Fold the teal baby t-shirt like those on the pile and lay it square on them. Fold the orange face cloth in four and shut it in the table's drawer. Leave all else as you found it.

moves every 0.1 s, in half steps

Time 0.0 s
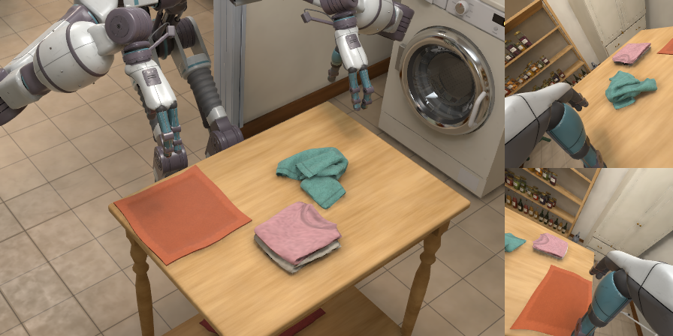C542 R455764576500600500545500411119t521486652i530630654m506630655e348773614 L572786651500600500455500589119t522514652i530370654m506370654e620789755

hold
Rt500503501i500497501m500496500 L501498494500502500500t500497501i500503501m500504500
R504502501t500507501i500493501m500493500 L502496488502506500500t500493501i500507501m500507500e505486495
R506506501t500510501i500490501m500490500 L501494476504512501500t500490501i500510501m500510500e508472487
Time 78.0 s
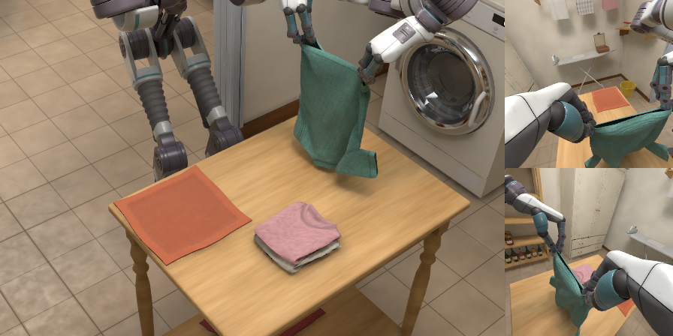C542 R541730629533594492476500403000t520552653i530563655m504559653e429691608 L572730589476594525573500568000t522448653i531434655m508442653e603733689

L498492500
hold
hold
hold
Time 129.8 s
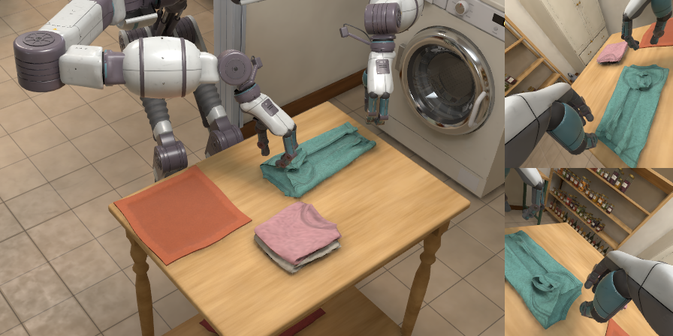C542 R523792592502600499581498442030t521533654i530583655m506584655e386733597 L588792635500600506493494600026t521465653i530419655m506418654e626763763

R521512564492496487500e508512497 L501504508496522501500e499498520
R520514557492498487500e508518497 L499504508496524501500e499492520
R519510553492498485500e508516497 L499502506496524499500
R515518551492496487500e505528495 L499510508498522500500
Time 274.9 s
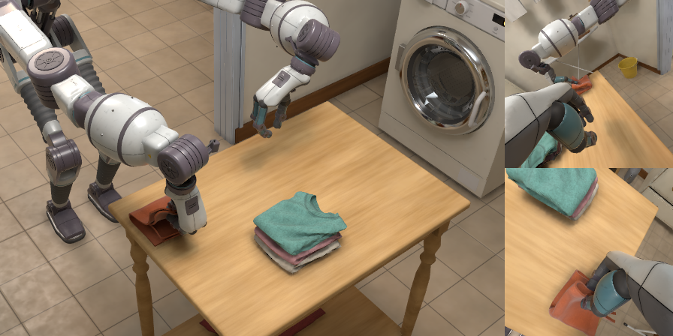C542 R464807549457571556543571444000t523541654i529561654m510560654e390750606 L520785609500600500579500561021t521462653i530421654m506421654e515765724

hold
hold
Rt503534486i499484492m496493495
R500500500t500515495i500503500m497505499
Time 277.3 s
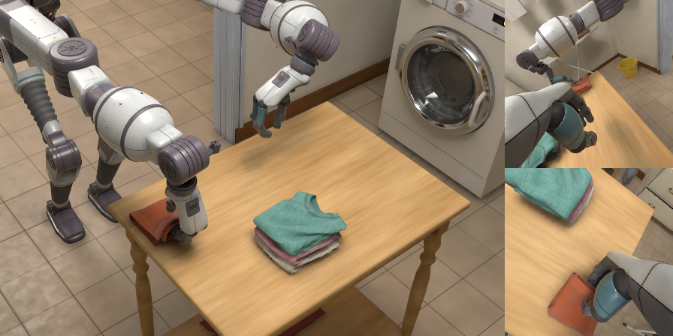C542 R465806546458571556543570443024t521536653i530580654m506581654e400748613 L519785609500600500579500561021t521462653i530421654m506421654e515765724

Re478500485
hold
R496502497500500500500
hold
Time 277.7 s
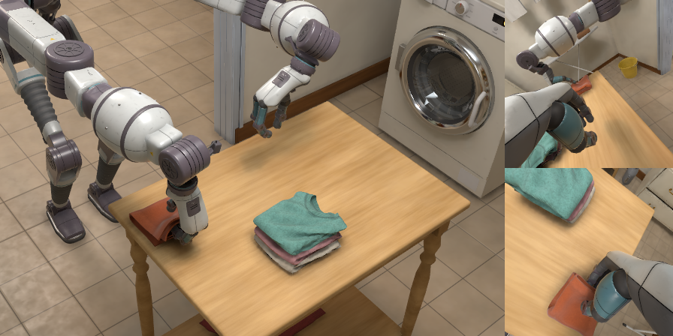C542 R465806546458571556543570443024t521536653i530580654m506581654e397747611 L519785609500600500579500561021t521462653i530421654m506421654e516766724

hold
R502500498496500497500
R505500493493500495500
R504498486489500490500
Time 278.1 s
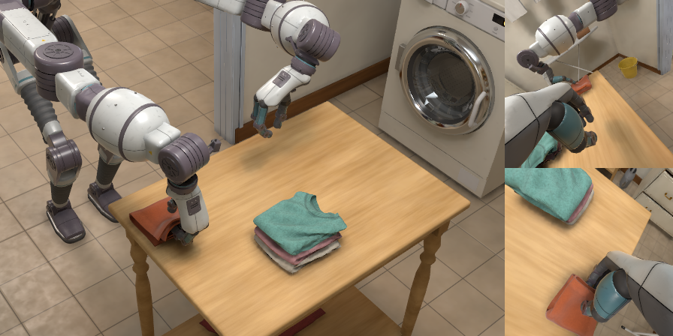C542 R466806545459574553544567440024t521536653i530580654m506581654e392747607 L520785609500600500579500561021t521462653i530421654m506421654e516766724

R508498487486500488500
R508494489482500483500
R507490493479498481500
R501482496477500480500
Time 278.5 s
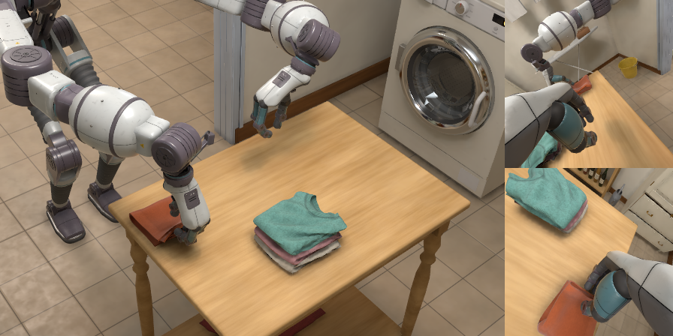C542 R468805543468585541552552432024t521536653i530580654m506581654e376744597 L520785609500600500579500561021t521462653i530421654m506421654e516766724

R498478500477500480500
R498474502477500480500e415472470
R497472504477500480500
R495470507477500480500
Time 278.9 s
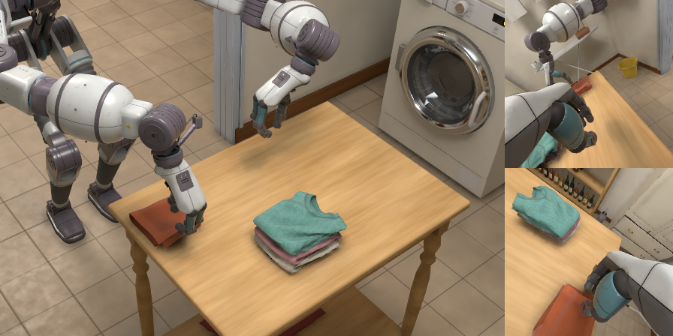C542 R468799543480595525557532424024t521536653i530580654m506581654e358738591 L520785609500600500579500561021t521462653i530421654m506421654e516766724

R488474512479498481500
R483472518479498481500
R479474521479498481500
R478474523480498483500e424482491
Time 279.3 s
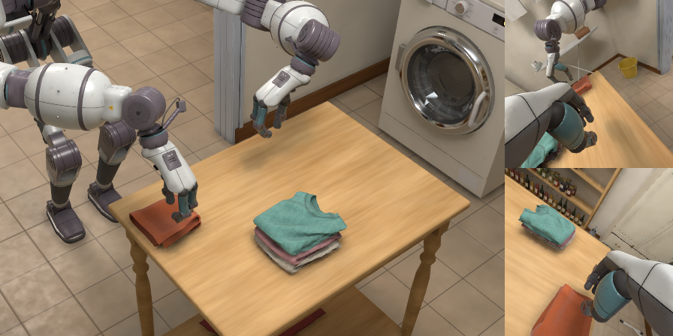C542 R465793546493599508561511422024t521536653i530580654m506581654e341735587 L519785609500600500579500561021t521462653i530421654m506421654e516766724

R478480523484498486500e440486493
R485484518489498490500e458494496
R488492512493500493500e470496498
R495496505
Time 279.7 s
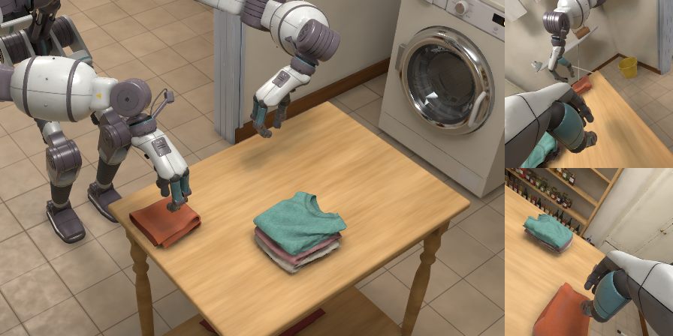C542 R462790549500600500562500421024t521536653i530580654m506581654e331733586 L520785609500600500579500561021t521462653i530421654m506421654e516766724

hold
hold
hold
R498502502502500502500
R495506505505500505500
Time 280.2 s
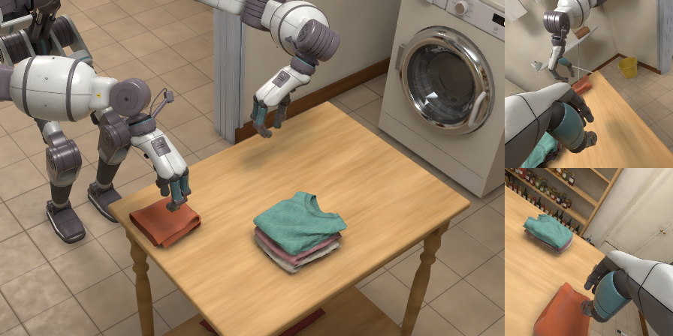C542 R462790549500600500562501421024t521536653i530580654m506581654e331733586 L520785609500600500579500561021t521462653i530421654m506421654e516766724

R493510507509500507500
R491514509515500510500
R488520510518500515500
R488524510520500517500
